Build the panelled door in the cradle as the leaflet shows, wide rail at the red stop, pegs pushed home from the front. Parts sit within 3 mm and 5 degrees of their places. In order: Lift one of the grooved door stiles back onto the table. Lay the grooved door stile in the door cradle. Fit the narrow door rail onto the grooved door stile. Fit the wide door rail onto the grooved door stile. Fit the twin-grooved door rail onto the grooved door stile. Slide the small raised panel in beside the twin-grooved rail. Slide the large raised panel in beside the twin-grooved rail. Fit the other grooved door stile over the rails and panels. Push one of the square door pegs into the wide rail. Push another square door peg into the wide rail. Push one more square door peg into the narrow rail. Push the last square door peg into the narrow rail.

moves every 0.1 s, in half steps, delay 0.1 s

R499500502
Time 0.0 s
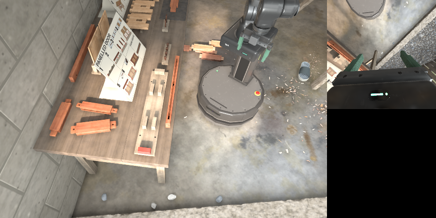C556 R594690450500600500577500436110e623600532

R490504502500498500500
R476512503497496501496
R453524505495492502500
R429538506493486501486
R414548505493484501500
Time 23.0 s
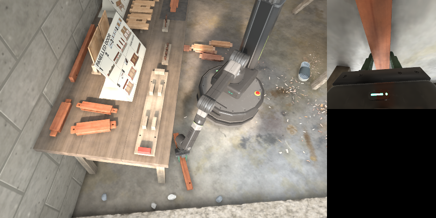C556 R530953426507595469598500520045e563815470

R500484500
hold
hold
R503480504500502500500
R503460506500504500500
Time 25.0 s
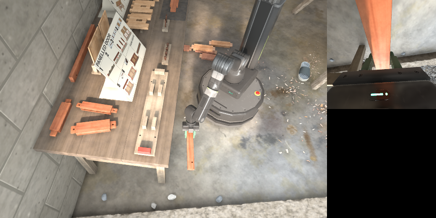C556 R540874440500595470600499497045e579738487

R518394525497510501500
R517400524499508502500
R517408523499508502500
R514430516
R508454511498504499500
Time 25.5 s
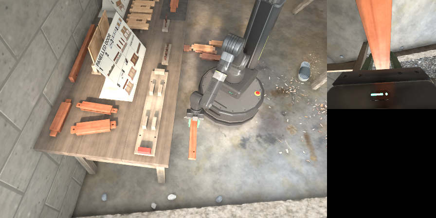C556 R544847447496595469599500489045e591718502

R503478506498502499500
hold
hold
hold
R500496500
R500490500
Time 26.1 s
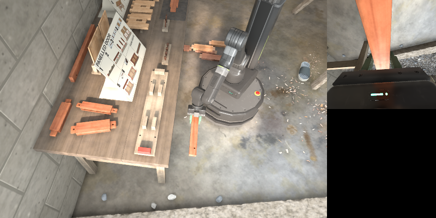C556 R545841448496595468599500487045e594715506

R502484501e502488501
R502476501e500478500
R500472500e499472497
R500466500e498468499
R499460502e500462500
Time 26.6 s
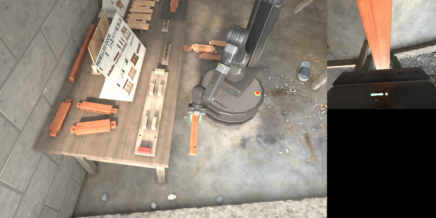C556 R546836448496595468599500487045e594711506

R501452503e501456503
R502448501e503454504
R502444501e504454505
R500448500e503456504
R500454500e502458501
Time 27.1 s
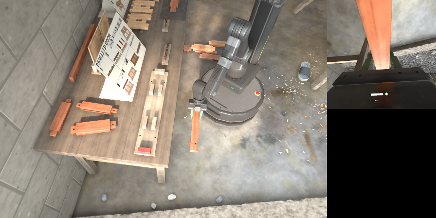C556 R546824448496595468599500487045e594700507

R500458500e500460500
R501456503e500460500
R501454503e502458501
R501456503e500458500
R500456500e500458500
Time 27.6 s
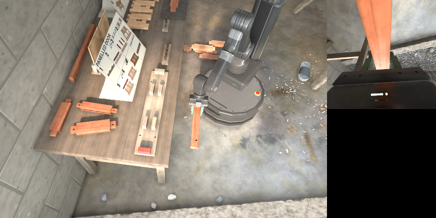C556 R546812448496595468599500487045e594688508

R500458500e499460497
R500454500e500458500
R502456501e500458500
R501456503e500458500
R501454503e500458500
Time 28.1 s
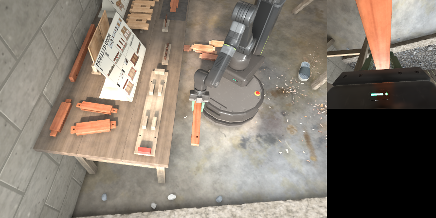C556 R546801448496595468599500487045e594677507

R499454502e500456500
R500452500e502456501
R502454501e502458501
R502454501e502458501
R502456501e500458500
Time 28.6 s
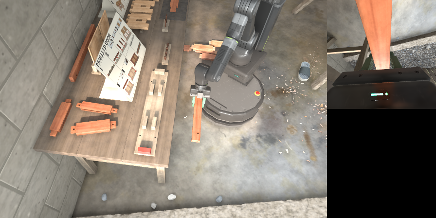C556 R546790448496595468599500487045e594666507

R500458500e498458499
R501454503e500458500
R501454503e500458500
R501456503e500458500
R500456500e500458500
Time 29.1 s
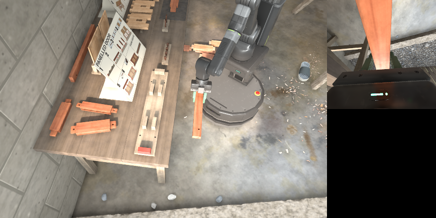C556 R546779448496595468599500487045e594654507

R500456500e500458500
R502454501e500458500
R501454503e502458501
R501456503e500460500
R501458503e500460500
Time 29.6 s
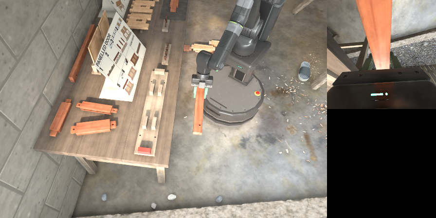C556 R545767448496595468599500487045e594643507

R502456501e500458500
R502452501e502456501
R502452501e500456500
R499454502e500456500
R499454502e500458500
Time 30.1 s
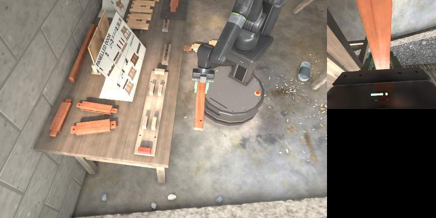C556 R546756448496595468599500487045e594632507

R501456503e500458500
R502456501e500458500
R502458501e499460497
R502462501e497462496
R501470503e497466494
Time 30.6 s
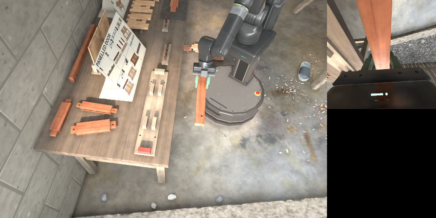C556 R545745448496595468599500487045e594621507

R501476503e497476496
R501482503e499486497
hold
hold
hold
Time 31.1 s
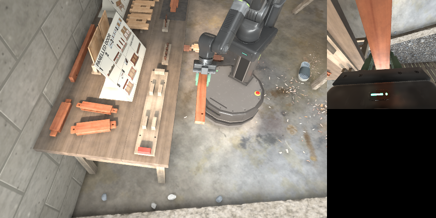C556 R545742448496595468599500487045e594615506

hold
R487500507
R471508512
R448518518
R430524522502500501500
R418528527
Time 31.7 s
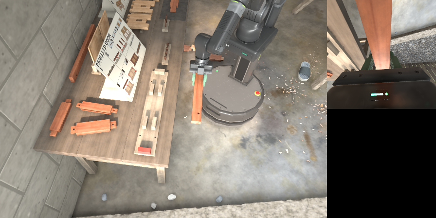C556 R539744450496595468599500487045e589617506

R413530529
R417530529
R427528527
R449522523
R469514516
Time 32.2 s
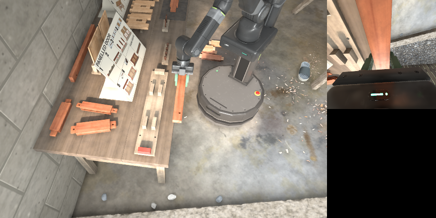C556 R517753457496595469599500488045e573627505

R486506509
hold
hold
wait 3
R503494499
hold
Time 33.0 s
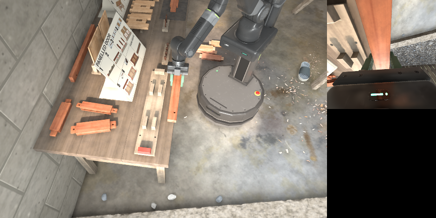C556 R513755459496595469599500487045e570629505

hold
hold
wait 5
R502510501498500499500
R503524504
R501532503
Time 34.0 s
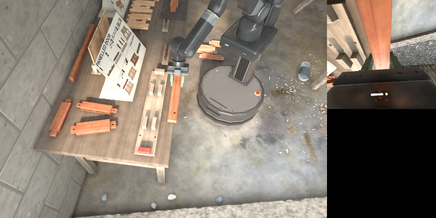C556 R513757458496595468599500487045e570629505

R502528501
R502522501
R504516502
R504512502
R502510501
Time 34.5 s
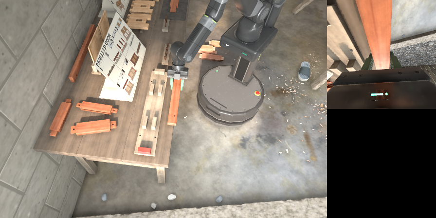C556 R513764459496595468599500487045e566634502

hold
hold
R502502501497500501517
hold
hold
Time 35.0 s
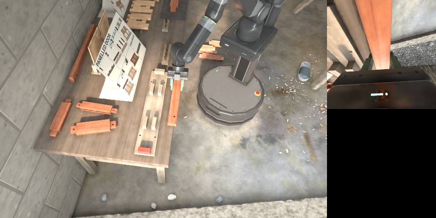C556 R513765459496595468599500487045e566635502

hold
R502500501500500500500
hold
R500496500
R500482500
R502462501
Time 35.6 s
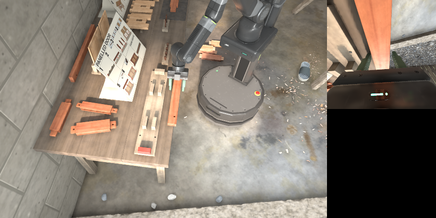C556 R513765459496595468599500487062e566635502

R506446501501498503500
R516440499504498505500
R537446494509498509500
R561458491515496515500
R583464487517494520500
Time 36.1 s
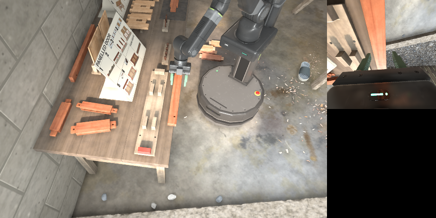C556 R517753458493595471599504488062e574626505

R596466485517492523496
R602470486516492522500
R604474487514492521494
R605478489512492520500
R607480490512490520500
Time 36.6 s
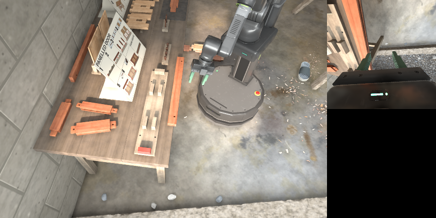C556 R542745454476596484597524497062e596616503

R607482493509490521497
R607484495507490522495
R606490499506490523500
R606492501503488524500
R606496504500488525500
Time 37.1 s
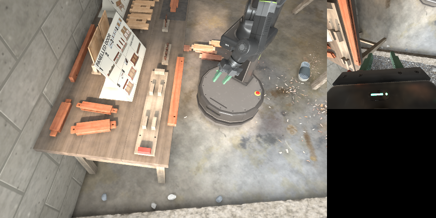C556 R570740452458590490590543509051e615611504

R606498508500488525495
R605504510498486526500
R604508513494484529497
R603510515491484529500
R601512519490482528500
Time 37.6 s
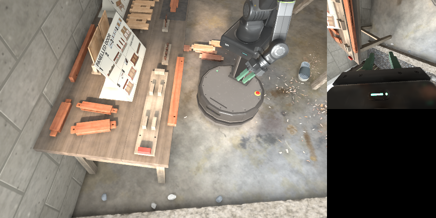C556 R599740454438576482574565519043e635613501

R599516522490480528500
R596518523487480529497
R591520525485480528500
R586520525485480528500
R583520527483480527500
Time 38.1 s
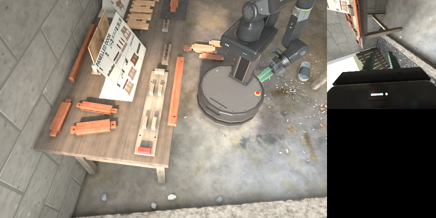C556 R625745460425554462550584521040e664624495

R583520527483478527500
R579522530483478525500
R576522531483478525500
R575522530483478525500
R574522532483478525500
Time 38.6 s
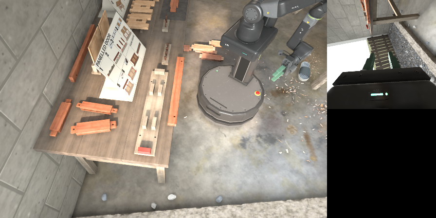C556 R648750467425527440523596514040e698644502

R567522531483478523500
R561520530484480521500
R545514521487484516500
R528508515493490510500
R512504506495496504500
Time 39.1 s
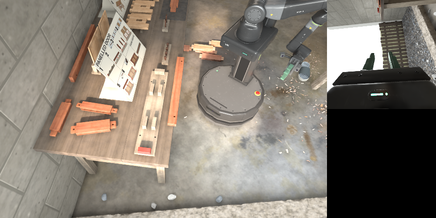C556 R665755475435503424502600502040e720665517

hold
hold
hold
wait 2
R494502499
hold
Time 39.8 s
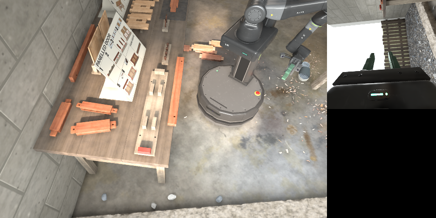C556 R667756476436500423500600500040e722667519

hold
hold
B501500499
B503501493
B506502483
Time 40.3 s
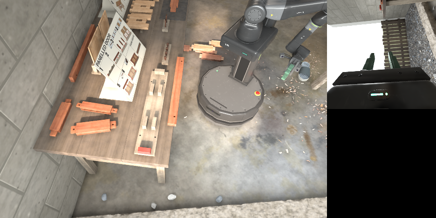C556 R666756475436500423500600500040e722668519

B510504473
B514505464
B518506455
B521506447
B524507439
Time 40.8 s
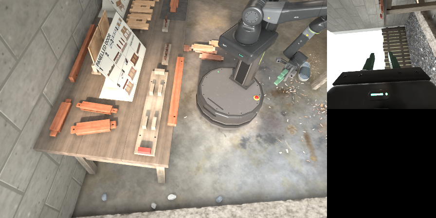C556 R651756465427500432500600500040e713668504

B526507433
B529508428
B530508424
B531509420
B532509418
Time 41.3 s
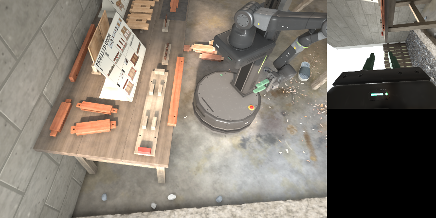C556 R617756452412500453500600500040e688668474

B533509418
B532508419
B531508421
B530508424
B528508428
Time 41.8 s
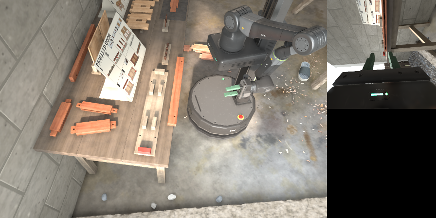C556 R575756447402500482500600500040e649668447

B526508433
B523507440
B520506448
B517506456
B515507465
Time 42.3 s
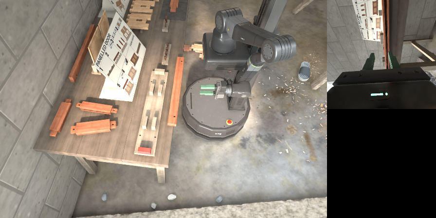C556 R543756453400500504500600500040e614668436

B513507474
B509504485
hold
hold
hold
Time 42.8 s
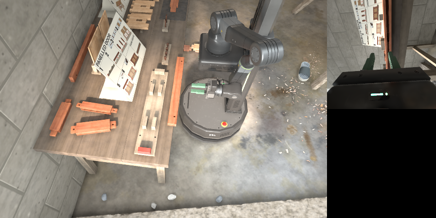C556 R533756455401500511500600500040e604667434

hold
hold
hold
hold
hold
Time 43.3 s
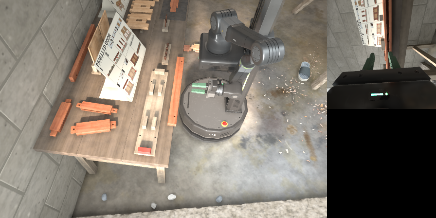C556 R534756455401500511500600500040e604667434

hold
R501500503
hold
R504500502
hold
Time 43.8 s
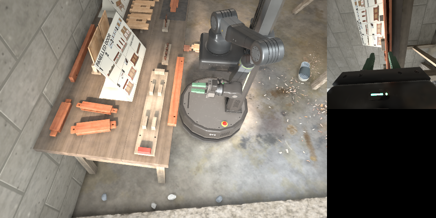C556 R534756456401500511500600500040e604667434

hold
R493510505
R482518509
R468528510500502500500
R457532514500504500500
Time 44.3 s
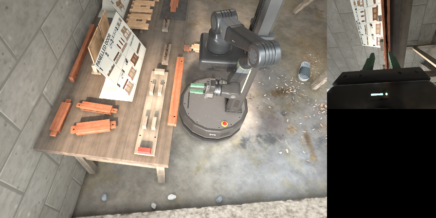C556 R531758456401500511500600500040e601669433

R451528515
R455518513
R466510509
R477504506
R489500503
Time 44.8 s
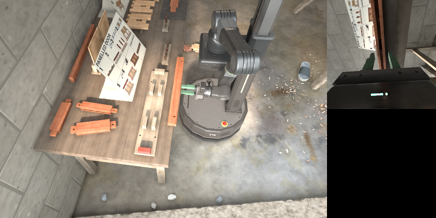C556 R519763459401500513500600500040e584676429

hold
hold
hold
hold
hold
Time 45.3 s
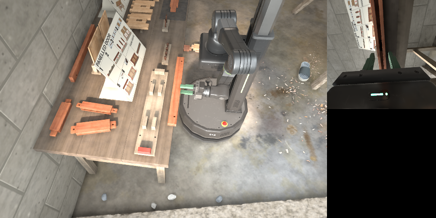C556 R518763459401500513500600500040e581676429

R505504503
R508504502
hold
hold
hold
hold
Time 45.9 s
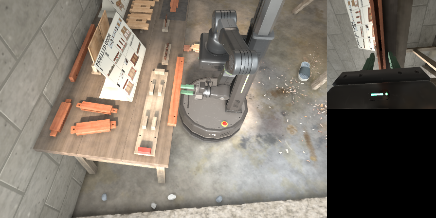C556 R519763459401500513500600500040e582676429

R501500503
R496500503
R495500504
R495500504
R496500503
R496502503
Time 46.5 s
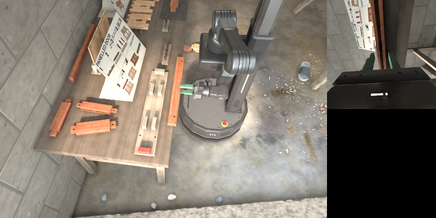C556 R517763459401500513500600500040e579676429

R499502502
hold
hold
R504502502500502500460
hold
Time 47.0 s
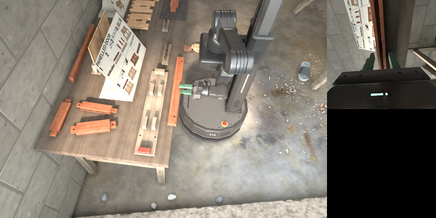C556 R516763459401500513500600500040e578676429

R503500504
hold
hold
hold
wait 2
R504490502
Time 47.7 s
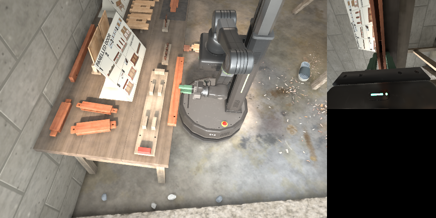C556 R516763459401500513500600500024e578676429

R504476502
R504462502499500502500
R504454502
R504458502
R504470502
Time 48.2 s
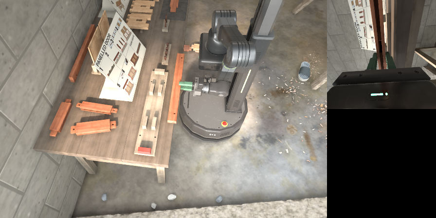C556 R516754459401500513500600500024e578668431

R504486502
hold
hold
R503494495500502496500
R501488485499504488500
R496480473499506481500
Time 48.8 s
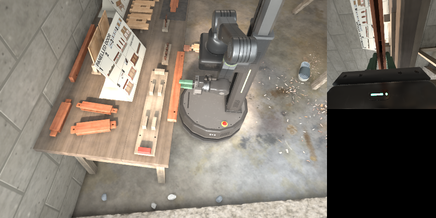C556 R516751459401501514501600500024e578662434

R492474464498508474500
R487470460499508468500
R484470458498506465500
R479470458496506464500
R477472458495506466500
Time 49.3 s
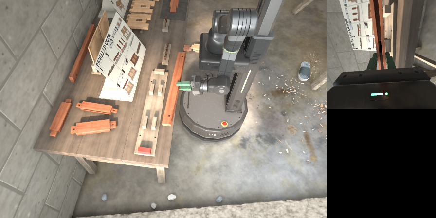C556 R513745449406527521528596499024e574638448

R477474463495506466500
R476476465495504466500
R473480466493502465500
R471484469493502465500
R469486473493502465500
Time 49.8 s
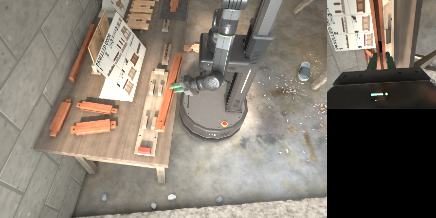C556 R505739439422558523558581493024e567622465

R468490474493502465500
R469492477491500466500
R468494479491500466500
R467496481491500466500
R466500482489498465500
